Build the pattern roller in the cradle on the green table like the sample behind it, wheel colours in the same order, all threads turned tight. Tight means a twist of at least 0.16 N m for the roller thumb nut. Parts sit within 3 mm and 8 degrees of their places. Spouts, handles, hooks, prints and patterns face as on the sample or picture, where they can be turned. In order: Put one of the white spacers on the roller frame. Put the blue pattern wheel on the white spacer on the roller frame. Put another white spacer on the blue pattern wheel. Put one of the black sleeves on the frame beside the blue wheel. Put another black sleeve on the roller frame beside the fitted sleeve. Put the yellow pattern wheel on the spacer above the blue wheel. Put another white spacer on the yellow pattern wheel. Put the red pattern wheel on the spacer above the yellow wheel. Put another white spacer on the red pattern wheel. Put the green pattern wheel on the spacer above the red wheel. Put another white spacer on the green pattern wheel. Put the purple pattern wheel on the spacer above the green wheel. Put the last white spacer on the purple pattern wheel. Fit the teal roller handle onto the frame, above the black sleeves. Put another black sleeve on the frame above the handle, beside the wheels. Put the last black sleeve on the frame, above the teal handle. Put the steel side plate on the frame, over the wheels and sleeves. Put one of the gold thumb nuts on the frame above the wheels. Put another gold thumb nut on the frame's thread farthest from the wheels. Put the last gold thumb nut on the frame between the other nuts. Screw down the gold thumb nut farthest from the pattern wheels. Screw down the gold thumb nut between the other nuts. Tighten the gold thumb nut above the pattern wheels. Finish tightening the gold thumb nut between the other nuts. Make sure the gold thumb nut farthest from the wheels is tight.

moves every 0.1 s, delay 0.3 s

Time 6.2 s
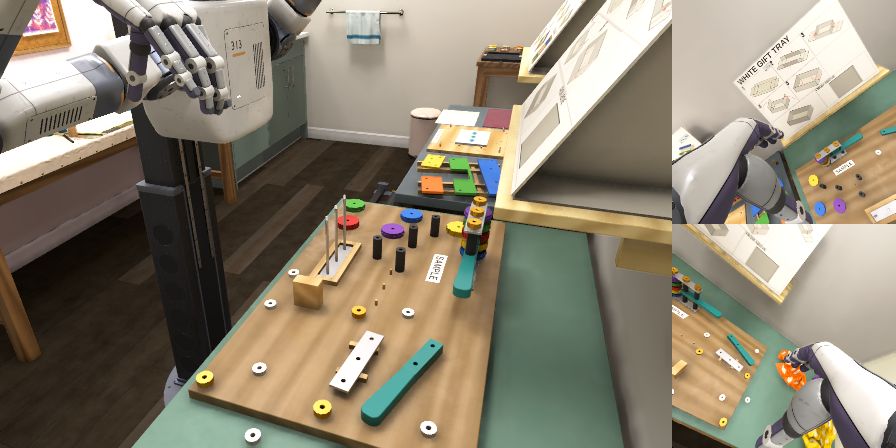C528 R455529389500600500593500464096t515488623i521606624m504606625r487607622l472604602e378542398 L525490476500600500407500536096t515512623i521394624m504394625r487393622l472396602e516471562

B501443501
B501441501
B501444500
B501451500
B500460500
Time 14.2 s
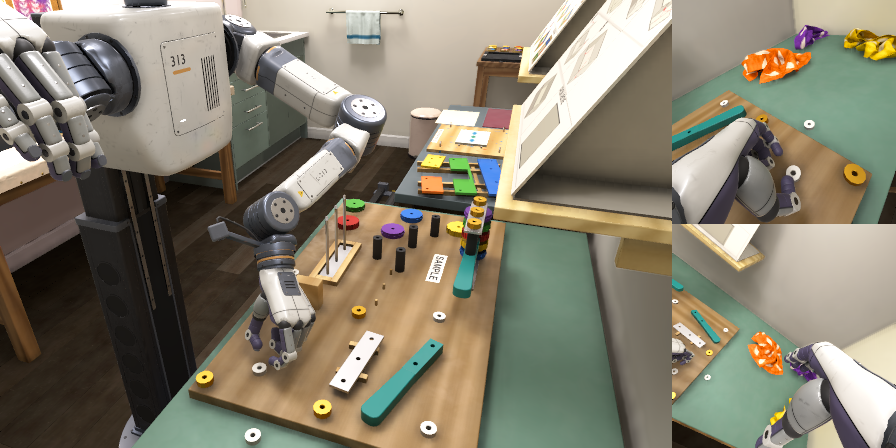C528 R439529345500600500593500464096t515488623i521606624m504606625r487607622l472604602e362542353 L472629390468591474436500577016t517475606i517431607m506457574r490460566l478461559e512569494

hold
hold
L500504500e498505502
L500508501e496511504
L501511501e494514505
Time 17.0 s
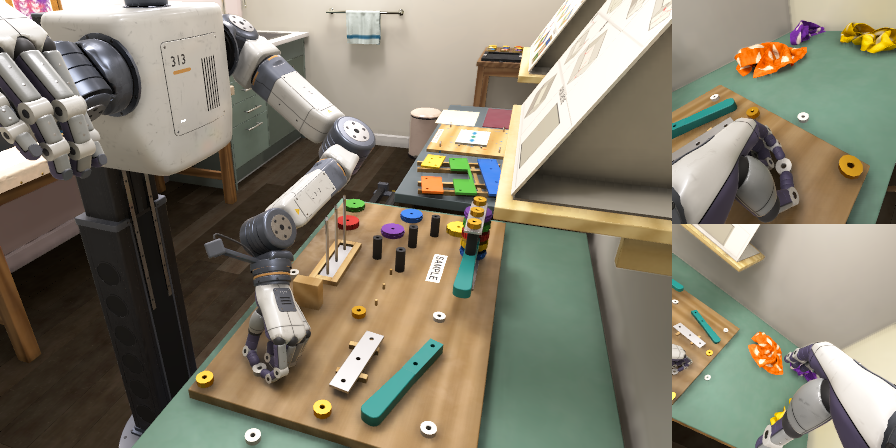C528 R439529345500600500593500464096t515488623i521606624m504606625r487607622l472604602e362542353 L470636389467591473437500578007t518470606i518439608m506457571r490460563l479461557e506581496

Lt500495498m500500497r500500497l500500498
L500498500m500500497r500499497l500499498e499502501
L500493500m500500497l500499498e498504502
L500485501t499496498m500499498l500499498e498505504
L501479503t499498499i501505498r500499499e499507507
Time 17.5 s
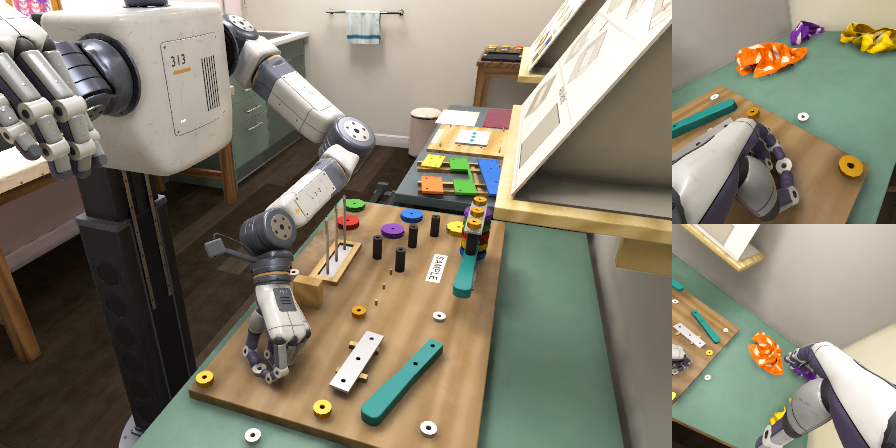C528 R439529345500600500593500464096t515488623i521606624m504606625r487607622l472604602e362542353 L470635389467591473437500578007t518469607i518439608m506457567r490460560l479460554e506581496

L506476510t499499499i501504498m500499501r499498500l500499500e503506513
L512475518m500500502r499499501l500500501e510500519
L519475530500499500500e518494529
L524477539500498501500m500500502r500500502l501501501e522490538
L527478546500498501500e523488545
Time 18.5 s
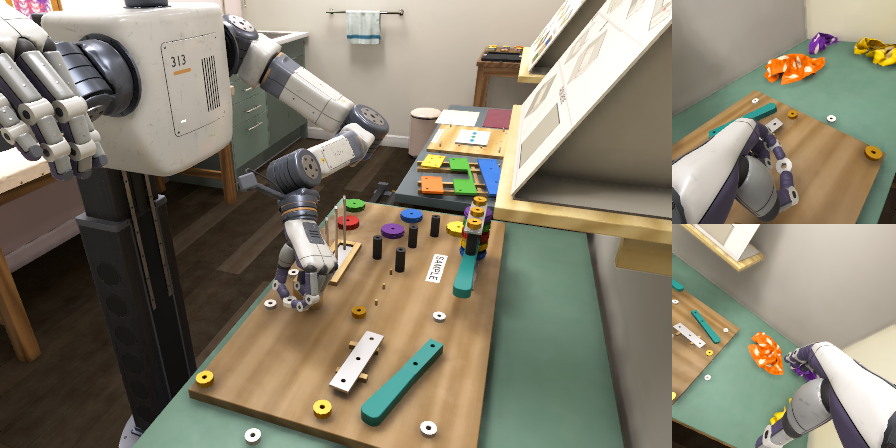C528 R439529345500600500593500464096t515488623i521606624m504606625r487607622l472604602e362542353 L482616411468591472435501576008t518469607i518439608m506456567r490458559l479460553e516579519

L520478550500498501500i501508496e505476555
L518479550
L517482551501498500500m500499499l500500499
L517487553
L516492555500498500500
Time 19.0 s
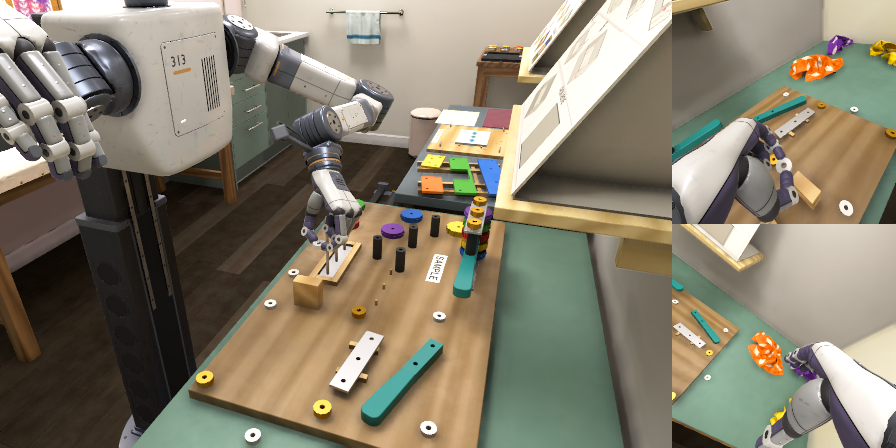C528 R439529345500600500593500464096t515488623i521606624m504606625r487607622l472604602e362542353 L493605436469591471432500573007t518469607i518439608m506456564r490457557l478458552e521570546

L515495555500498500500
L512497553500498501500i501506497r500500499e469472559
L510499547500498501500t499499499i501504498
L507503535m500501502r500500501l501501502
L505507523501499500500m500501503r500501502
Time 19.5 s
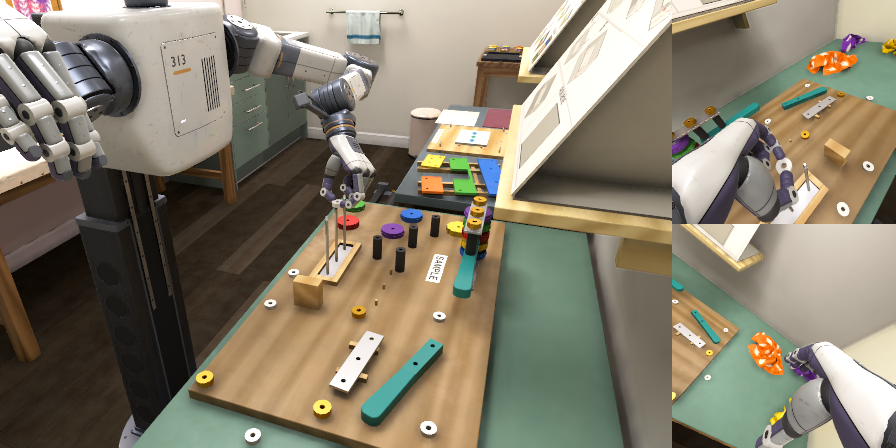C528 R439529345500600500593500464096t515488623i521606624m504606625r487607622l472604602e362542353 L501599460470591470430500571008t518469607i518439608m506455563r490457556l478458551e512558577

L502506511r500501503
Lm500500502l501500502
hold
hold
L500501499
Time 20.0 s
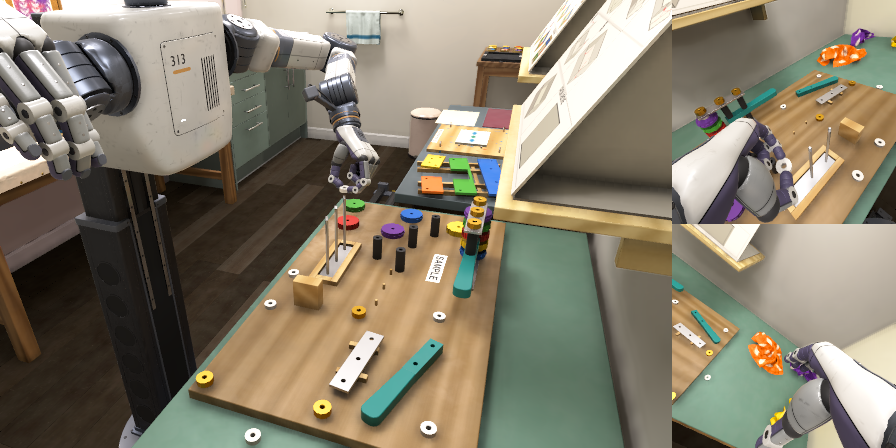C528 R439529345500600500593500464096t515488623i521606624m504606625r487607622l472604602e362542353 L505600479471591470428500569007t517469606i518438608m506456565r490458558l478459552e501550594

L500503498500500499500
L500505499
L500505500
L500506500
L500506500
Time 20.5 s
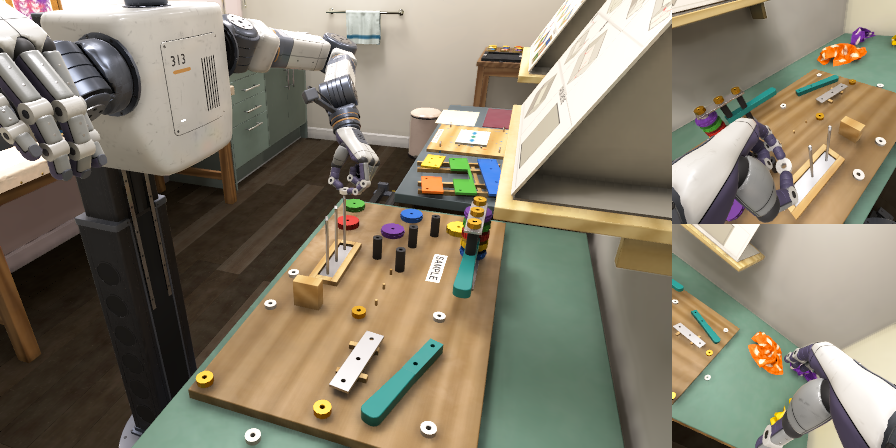C528 R439529345500600500593500464096t515488623i521606624m504606625r487607622l472604602e362542353 L504601478471591470428500569008t517469606i518438608m506455566r490458559l479459554e501550594

L500505500
L500502500
hold
hold
L500511500
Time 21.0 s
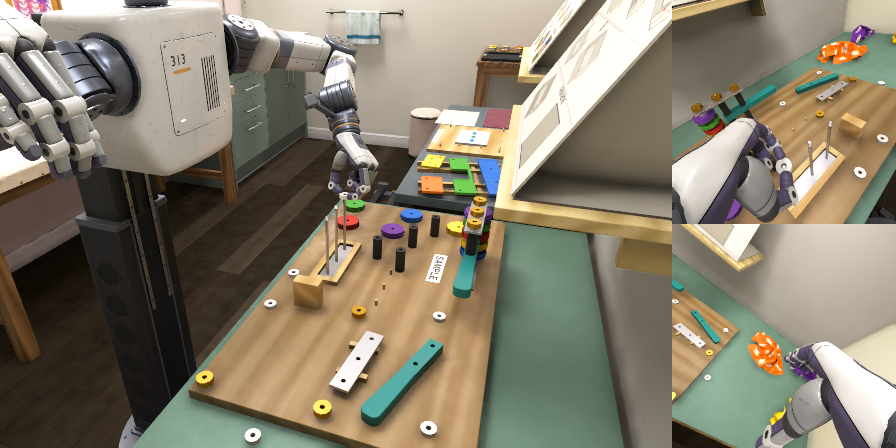C528 R439529345500600500593500464096t515488623i521606624m504606625r487607622l472604602e362542353 L504603479471591470428500569008t517469606i518438608m506455566r490458559l479459554e501551593

L500522500
L500534500
L500538500
L500541500
L500541500
L500537500e499515495
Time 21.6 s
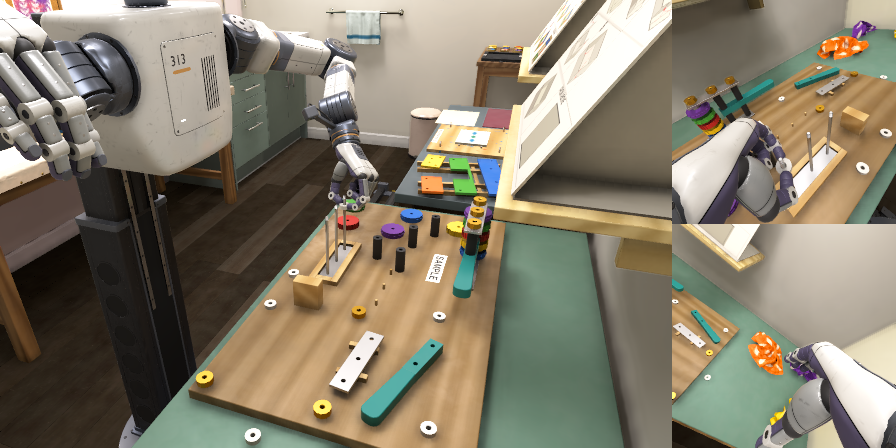C528 R439529345500600500593500464096t515488623i521606624m504606625r487607622l472604602e362542353 L504611478471591470428500569008t517469606i518439608m506455566r490458559l479459554e500555593

L500531500e500512495
L500520500
L500511500
L500504500
hold
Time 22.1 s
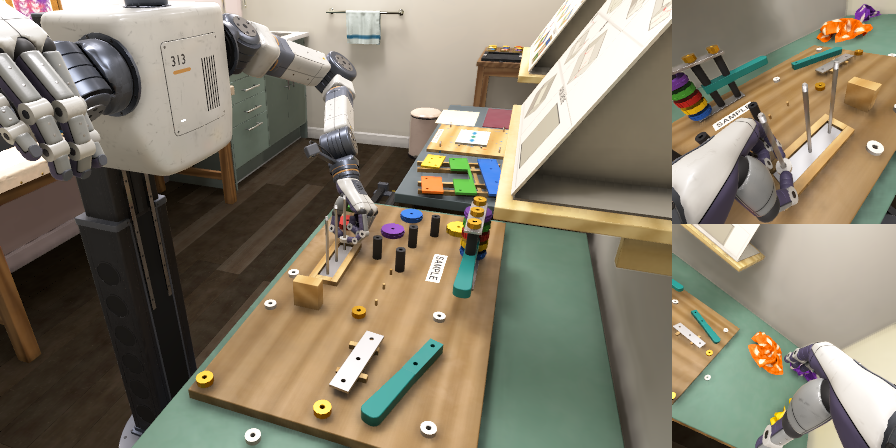C528 R439529345500600500593500464096t515488623i521606624m504606625r487607622l472604602e362542353 L504628478471591470428500569008t517469606i518439608m506455566r490458559l479459554e500563590

hold
Lt500499499i500503499
Li500501500
Lt500501500i500499500
Lt500504500i500497500
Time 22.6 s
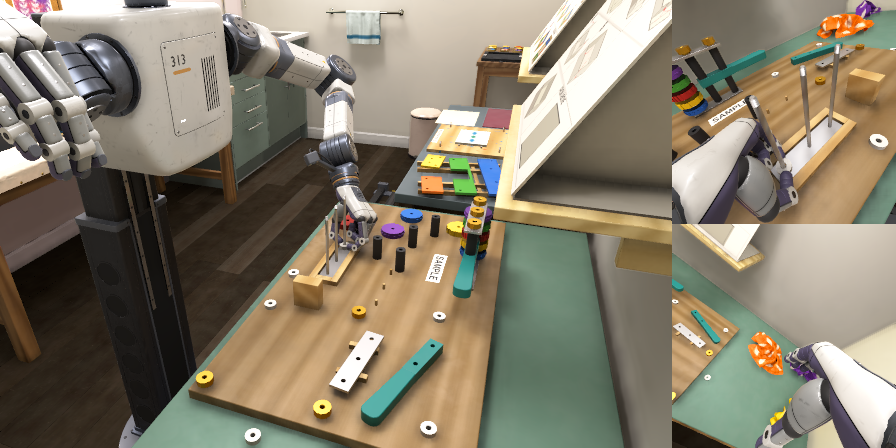C528 R439529345500600500593500464096t515488623i521606624m504606625r487607622l472604602e362542353 L504633478471591470428500569008t517469606i518439608m506455566r490458559l479459554e499564590

Lt500506502i500495500
Lt499506501i499493499m500501504r500501503l500501502
Lt499505500i499495499m500501505r500501505l500502503
Li499498499m500500506
L500499500m500500504r500501503l501501503
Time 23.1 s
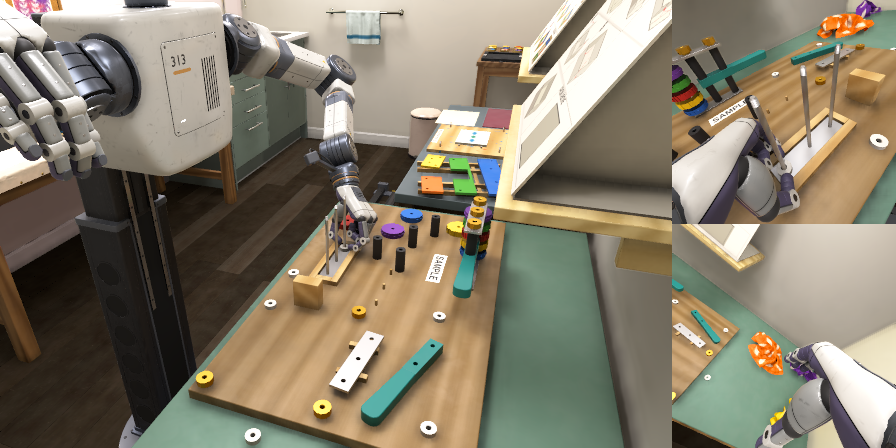C528 R439529345500600500593500464096t515488623i521606624m504606625r487607622l472604602e362542353 L504633478471591470428500569013t517473607i518435608m506455566r490458559l479459554e499564590

L500491500i500501500m500500503r500500502l500500502
L500481500t500499500r500500502
L500467500t500498500l500500502
L500457500t501497500
L500449500
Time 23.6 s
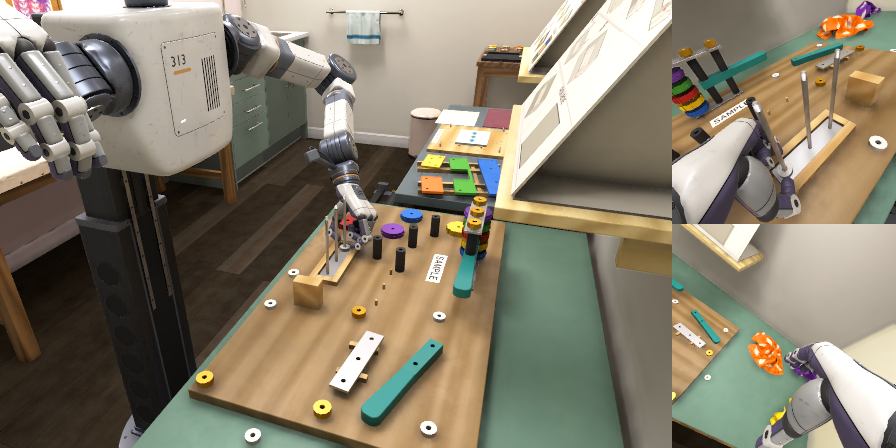C528 R439529345500600500593500464096t515488623i521606624m504606625r487607622l472604602e362542353 L504631479471591470428500569018t517477606i517431607m506456573r490460565l479461558e499564590

L501449501
L504455503
L508465507
L514477513499499501500
L520487518499498500500
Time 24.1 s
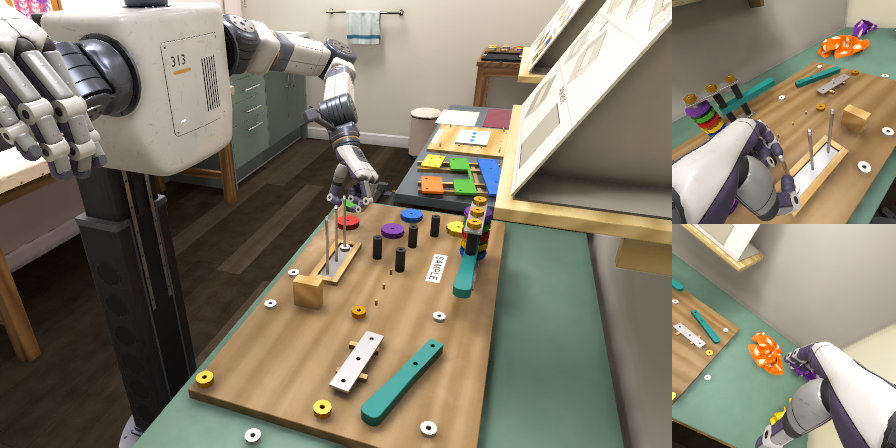C528 R439529345500600500593500464096t515488623i521606624m504606625r487607622l472604602e362542353 L505608479472591470428501569015t517474606i517432607m506456574r490459566l479461560e500554593

L526500523500498500500
L529511527500498500500
L533521530500497501500
L535526532500496500500
L536527533500496500500
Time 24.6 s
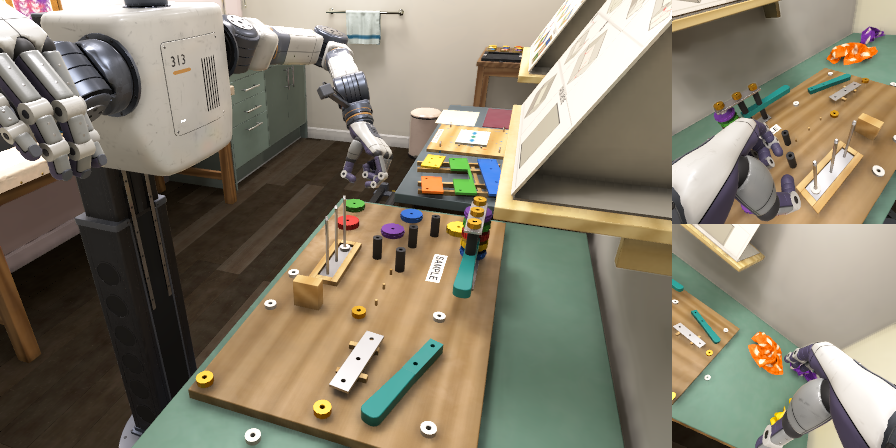C528 R439529345500600500593500464096t515488623i521606624m504606625r487607622l472604602e362542353 L512600486472591469426501568015t517474606i517432607m506456574r490459566l479461560e495546599

L536527533500497500500
L537527533500497500500
L536527533501497500500
L534525531501497500500
L530522527500498499500e504503497
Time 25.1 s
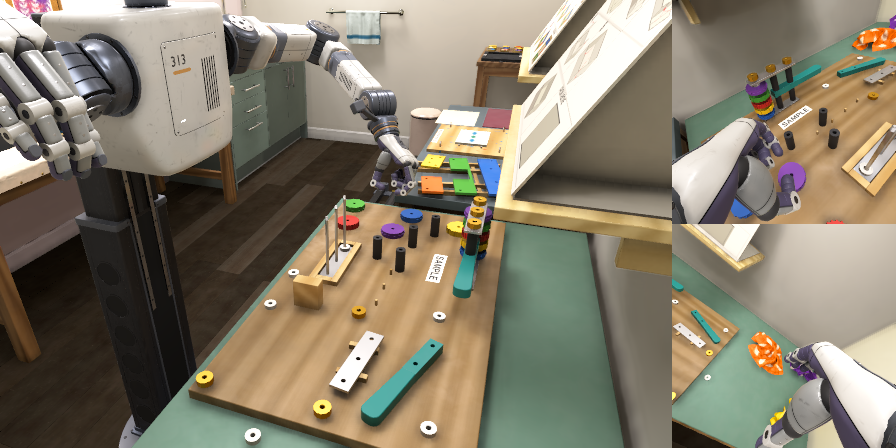C528 R439529345500600500593500464096t515488623i521606624m504606625r487607622l472604602e362542353 L532613503473590467422500563015t517474606i517432607m506456574r490459566l479461560e489543604

L522516520500498499500e504502497
L514511514e503501498
L507506507
hold
hold
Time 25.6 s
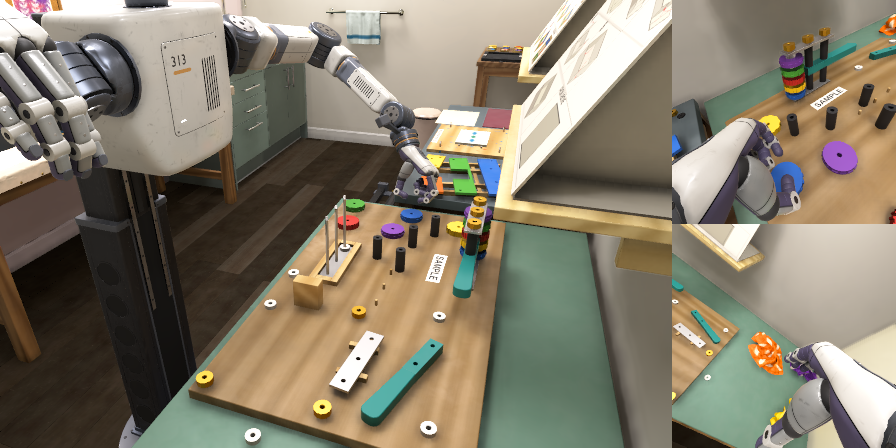C528 R439529345500600500593500464096t515488623i521606624m504606625r487607622l472604602e362542353 L546624517475591466420500560015t517474606i517432607m506456574r490459566l479461560e490545603

hold
Lt500501501i500499502
Lt500506509i498492511
Lt502520517i498478517
Lt499529516i499470514
Lt499530508i500475506
Lt497520501i500486500
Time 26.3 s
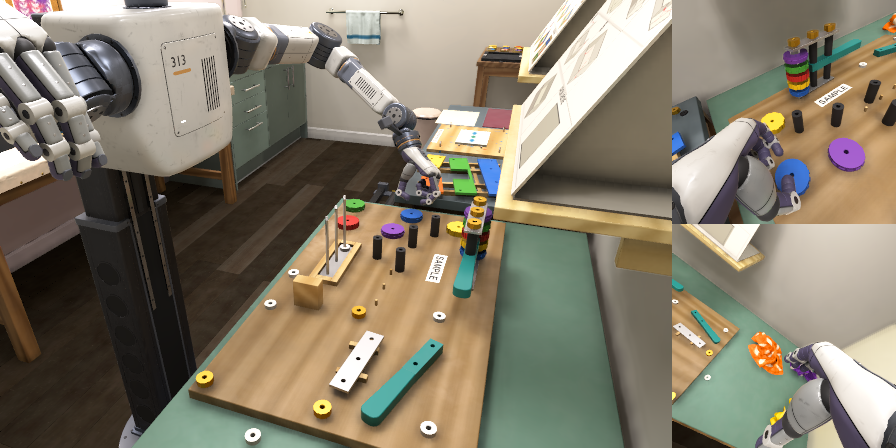C528 R439529345500600500593500464096t515488623i521606624m504606625r487607622l472604602e362542353 L547625518475591466420500560016t517474607i517431609m506456574r490459566l479461560e490545603

Lt498510498i500494498
Li500497499
hold
hold
hold
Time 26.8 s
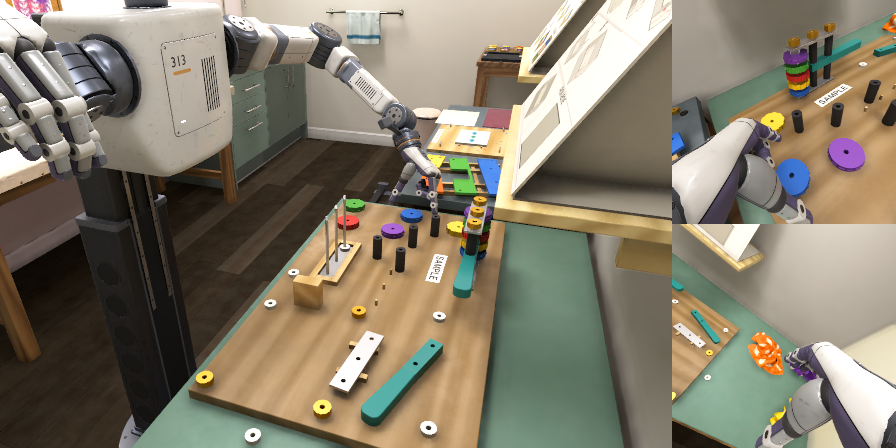C528 R439529345500600500593500464096t515488623i521606624m504606625r487607622l472604602e362542353 L547625518475591466420500560069t516511624i515397624m506456574r490459566l479461560e490545603

Lt500483502i500511502
hold
Lt500485501i500513501
Lt500498500i500508500
Lt500497500l500500499
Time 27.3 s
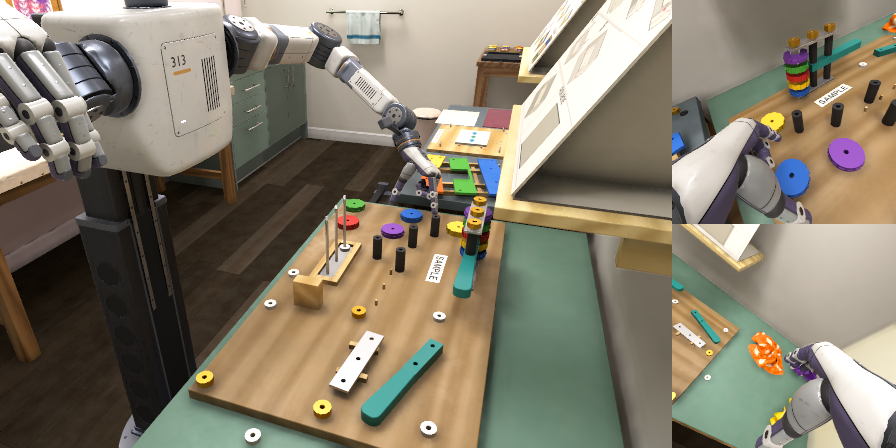C528 R439529345500600500593500464096t515488623i521606624m504606625r487607622l472604602e362542353 L547625518475591466420500560061t515504624i515401625m506456574r490459566l479461560e490545603

Li500503500l501500500
Li500501500
Lt500493500i500506500m500500498r500500498l500500499
Lt500499500i500502500m500500501r500501500l500499500
Lt500498500i500503500m500500501
Lt500502500i500499500r500500501l500500501
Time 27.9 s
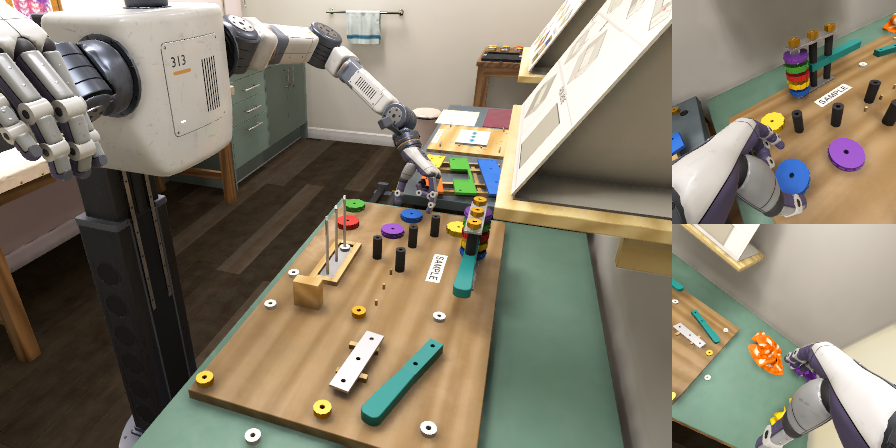C528 R439529345500600500593500464096t515488623i521606624m504606625r487607622l472604602e362542353 L547625518475591466420500560045t515494625i515412626m506456574r490459566l479461560e490545603

hold
L500501500
hold
L500502500
L500503500
L499504500
L499505500
L500506500
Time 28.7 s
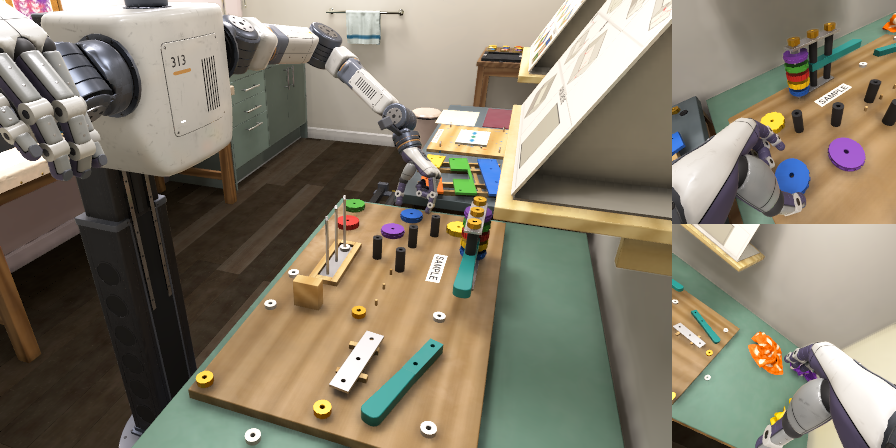C528 R439529345500600500593500464096t515488623i521606624m504606625r487607622l472604602e362542353 L547625518475591466420500560042t515492625i515414626m506456574r490460566l478461560e490545603

L500507500
L500507500
L500507501
L500506501
L500505500
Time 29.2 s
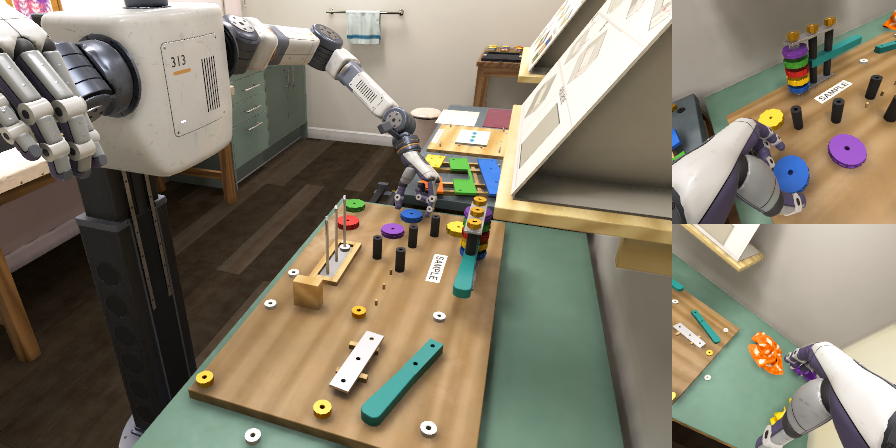C528 R439529345500600500593500464096t515488623i521606624m504606625r487607622l472604602e362542353 L547628518475591466420500560042t515492625i515414626m506456574r490460566l478461560e491546602

hold
hold
hold
L500500500t500498500i500504500
hold
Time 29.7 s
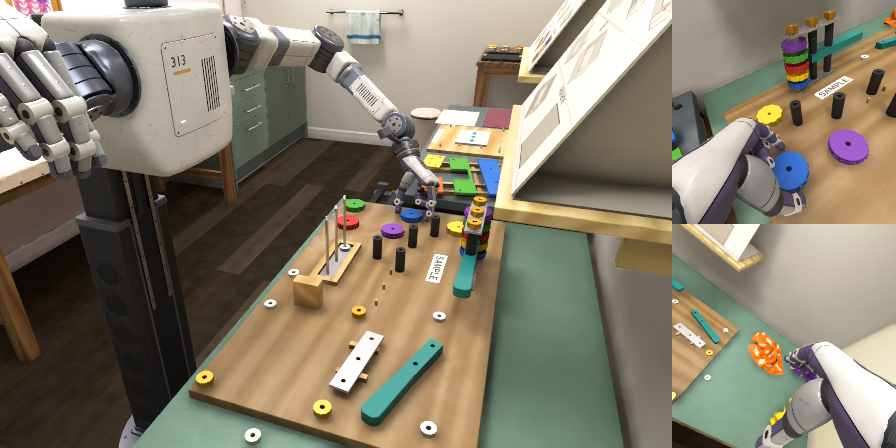C528 R439529345500600500593500464096t515488623i521606624m504606625r487607622l472604602e362542353 L547631518475591466420500560042t515492625i515414626m506456574r490460566l478461560e492547602

Li500504500
Lt500498500i500505500
hold
Lt500498500i500505500
Lt500497500i500505500
Li500506500
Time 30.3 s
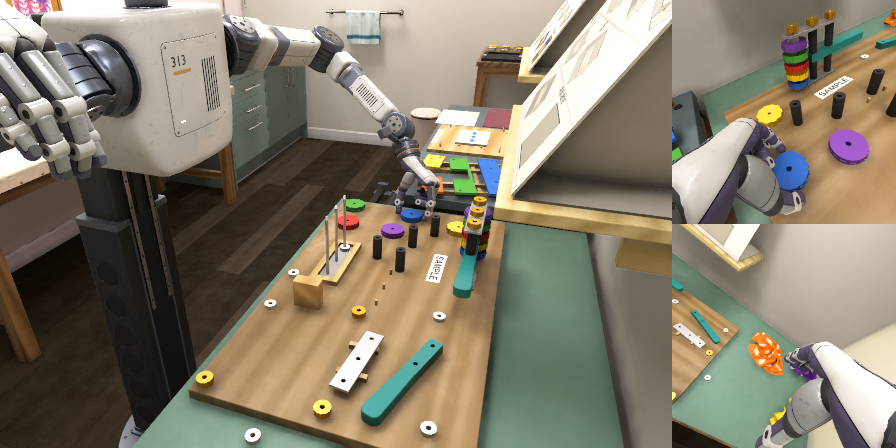C528 R439529345500600500593500464096t515488623i521606624m504606625r487607622l472604602e362542353 L547631518475591466420500560038t515491625i515419626m506456574r490460566l478461560e492547602

Lt500499499i500503499
Lt500493499i501508499m500500498r500500498l501500498
Lt500486499i501512498m500500497r500500497l501500497
Lt500485499i501513498m500500497
Lt501483498i501515497m500500497r500500497l501500497
Lm500500497r500500497
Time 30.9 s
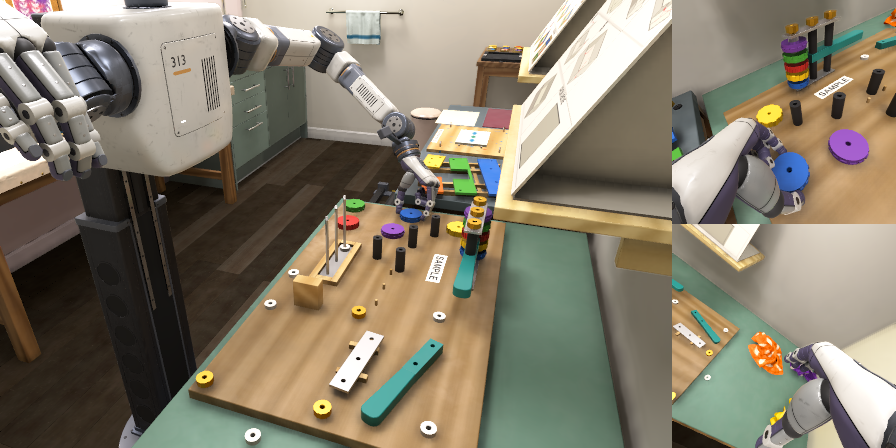C528 R439529345500600500593500464096t515488623i521606624m504606625r487607622l472604602e362542353 L547631518475591466420500560034t515490624i515424625m506456574r490460565l479461559e492547602

Li502516497m500500497l500500498
Lt501485498m500500497r500500497l500500498
hold
Lm500500497r500499497l500499498
Rm500499500
Ri498500500m500485500r500492501l500499501 Lm500500497l500499498
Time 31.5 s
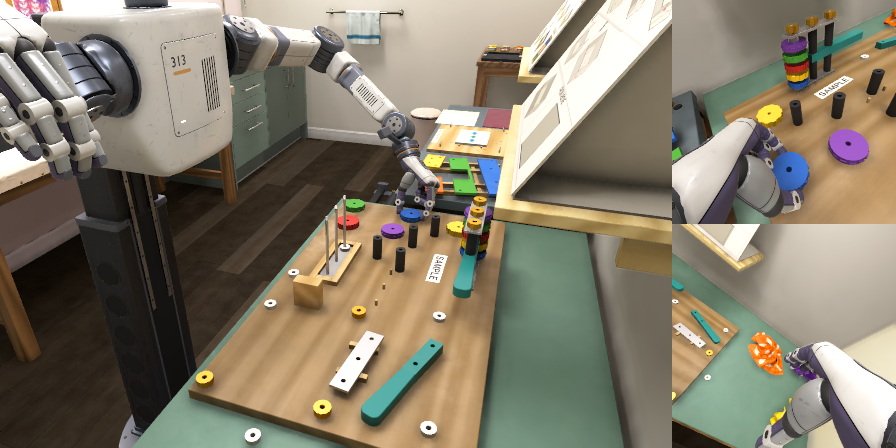C528 R439529345500600500593500464096t515488623i521606624m504606625r487607622l472604602e362542353 L547631518475591466420500560033t515488624i515425625m506456568r491460560l479461554e492547602

Ri496500500m500453485r500462496l502480507 Lm500499497r499499498
Ri495500500m501444465r502437471l505448498
Rm502457453r502445450l507437471
Ri498500500m502481463r502472451l505457452 Lr500498499l500499499
Rr501495472l502486460
Rl500500481
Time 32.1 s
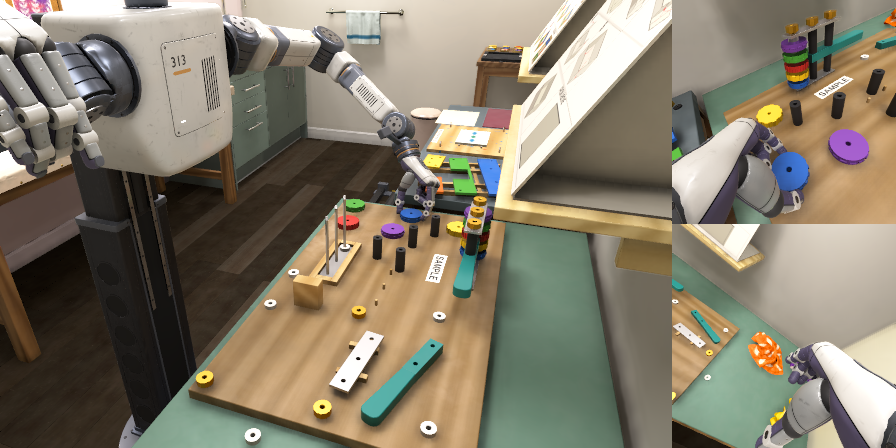C528 R439529345500600500593500464081t515488623i518606624m504562612r487568617l474582609e362542353 L547631518475591466420500560033t515488624i515425625m506455563r490459557l479460552e492547602

Rr500501497
R503498502501499500500t500511501i499489501r500500498l501500498 L500498500
R509495505503497499500 L500495500
R515495507505495498500t500513501i500487501 L500489500
R518501509507494497500t500510497i500487490 L499482499
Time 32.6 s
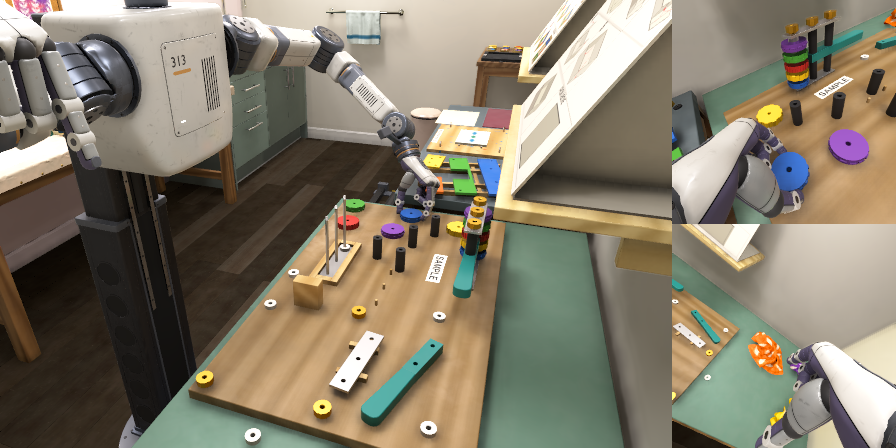C528 R439529345500600500593500464071t515488623i516605624m506543575r490540568l478539561e362542353 L547631518475591466420500560033t515488624i515425625m506455563r490457556l478459551e492547602

R518513509507494498500t500512490i500487486 L495476495500501500500
R516526508506494498500t501513483i501489483e497512503 L487473488500503500500t502484498
R514538507505495498500t501509485i502491490e491519507 L479471480500506500500
R513546506505496498500t501511491i502490496e488521510 L471471472500508501500
R512551506505496499500t500506498i499500500e488523511 L466471467500510501500
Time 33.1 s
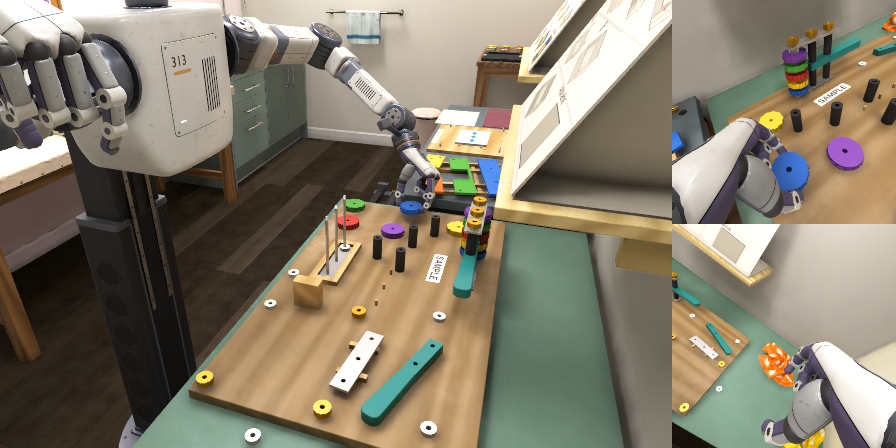C528 R446530349502600509596500471041t515507622i515582617m506543575r490540566l479539560e364540352 L546624517475591466420500560033t515488624i515425625m506455563r490457556l478459551e490545603

R512552506505496498500t500507498i501495498m500500498r500500498l500500499 L464470466500510500500
R513553507505496498500t500502499i500497500m500501500r500500499l500501500 L463470465500510500500
R512553506505496499500t500502499r501500500l500500501 L463470465499510500500
R512553506505495499500t500501500m500500501r500500501l500500501e495517508 L464470465499510500500
R513553506504496499500i500498500e496516507 L465471466500510501500
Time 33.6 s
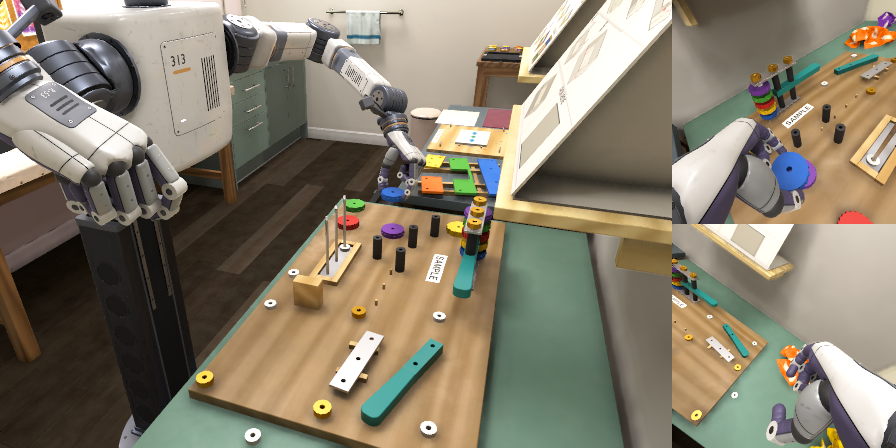C528 R453552353503598518598500479022t516521607i516574608m506543574r490540566l479539559e360551356 L532609504470591470429500570033t516488624i515425625m506455563r490457556l478459551e490542604

R514553506504496499500t501509498i502490496m500500498r500500498l500500498e496510505 L466476468500509501500
R513553506505496499500t500501500i500499500m500500499r500501500l501500500e498501502 L470485472500508501500
R512553507505496499500i500502501m500500501r500500501e501498499 L475495477500507500500
R512552506505496499500t500497501m500500501r500500501l500500501e505495495 L482502483500505500500
R513553506504496499500 L488505489499503500500
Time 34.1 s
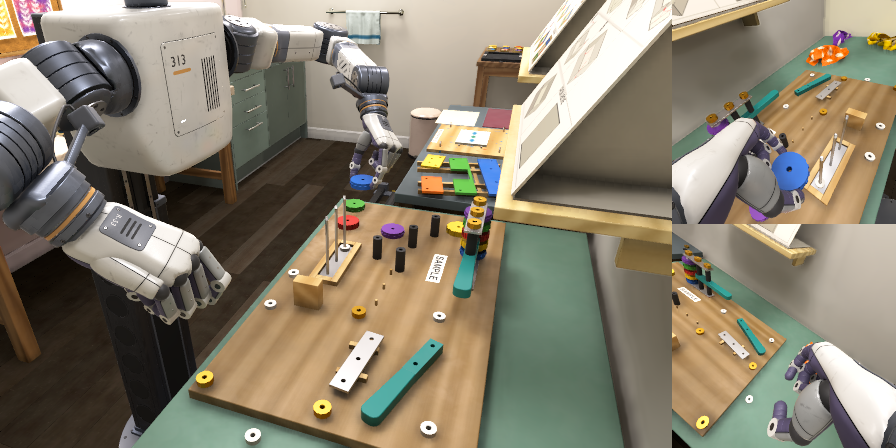C528 R459579356503596526599500487015t517525606i517567607m506544574r490540566l478539560e357557360 L514595487466591476442500581033t516488624i515425625m506455563r490457556l478459551e497543599

R513553506504496499500
R512549507504496499500
R511543506504497499500
R510538505504497499500e526484483
R508535503503498500500e521494488
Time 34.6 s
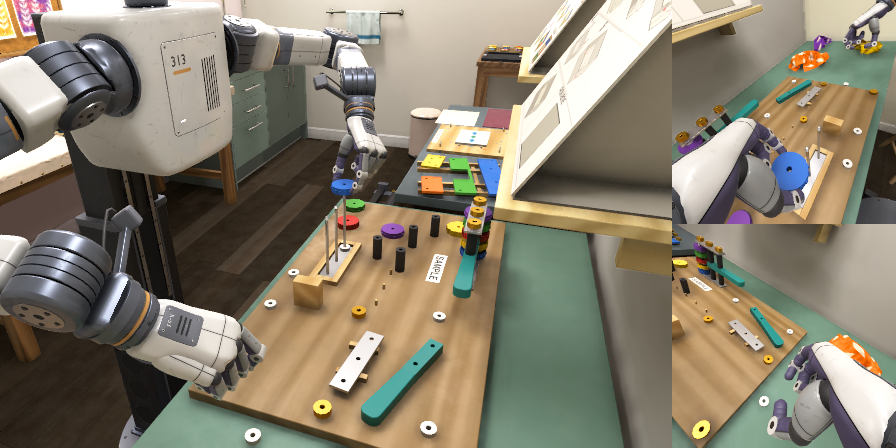C528 R465604360502594534600500494016t517525606i517569608m506544574r490540566l478539560e360554357 L506595479464591478448500585033t516488624i515425625m506455563r490457556l478459551e502546593

R506534501502498500500e514518498
R506532503502498500500e508539507
R505528505502498500500e507535508
R503520503
R501511501
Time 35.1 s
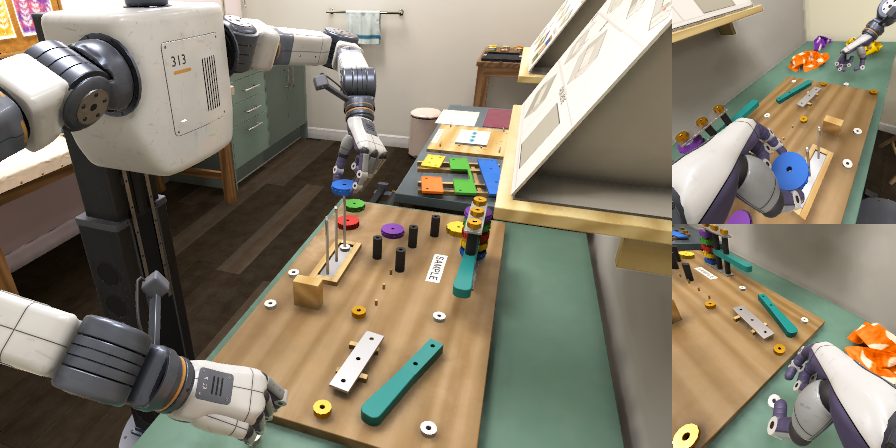C528 R470626362500591541600500500016t517525606i517569608m506544574r490540566l478539560e370553351 L506595479464591478448500585033t516488624i515425625m506455563r490457556l478459551e502546593

R500504501500500500500 L500501500
hold
hold
hold
L501502500501501500500
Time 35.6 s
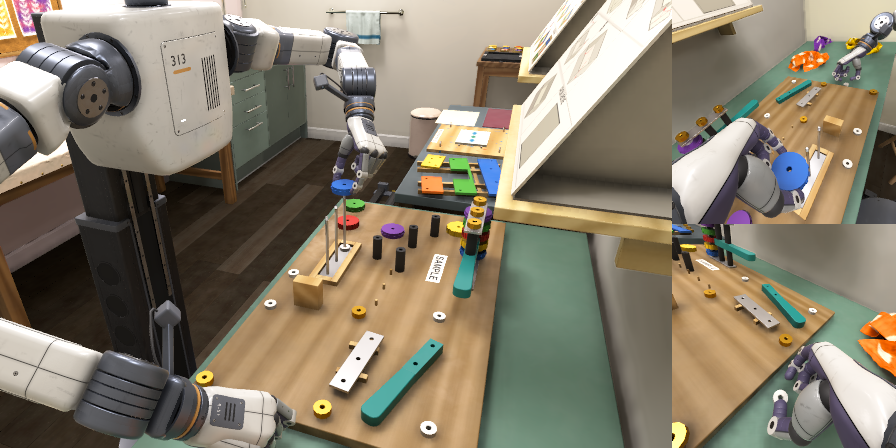C528 R472634364499591542600500502016t517525606i517569608m506544574r490540566l478539560e372563354 L505595479464591478448500585033t516488624i515425625m506455563r490457556l478459551e502546593

L501504499
L501506499
L500506500
L500506500
L500506500
L500504500
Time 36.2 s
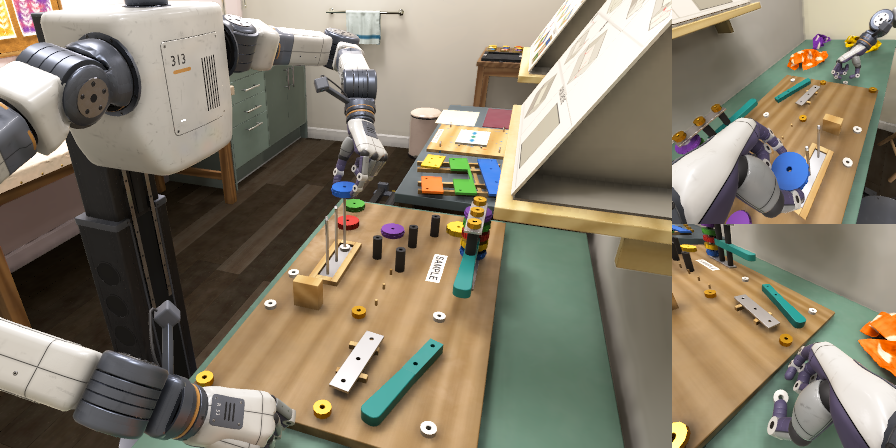C528 R472634364499591542600500502016t517525606i517569608m506544574r490540566l478539560e372563354 L506596479464591479449500586033t516488624i515425625m506455563r490457556l478459551e503546593

hold
hold
R500504500 L499510500
R500509500 L499522500
R500512501 L500533500
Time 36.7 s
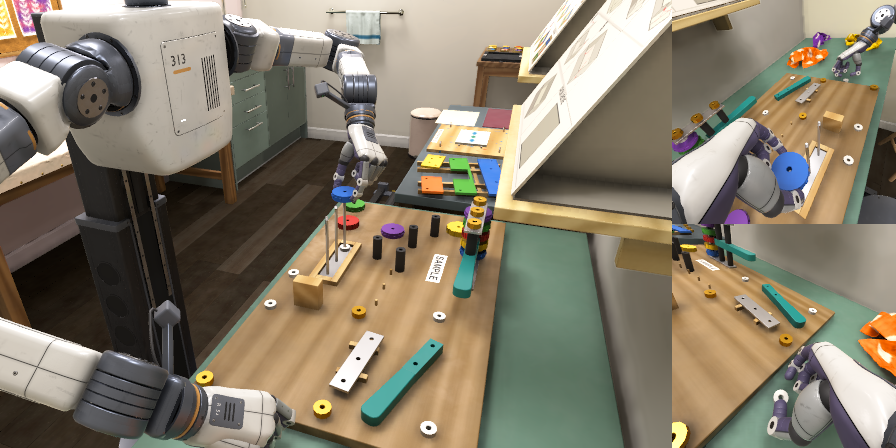C528 R472634364499591542600500502016t517525606i517569608m506544574r490540566l478539560e372563354 L506599479464591479449500586033t516488624i515425625m506455563r490457556l478459551e503547592

R500512501 L501538500
R500509500 L500541500
R500507500 L500540500e502513494
L500536500
L500529500
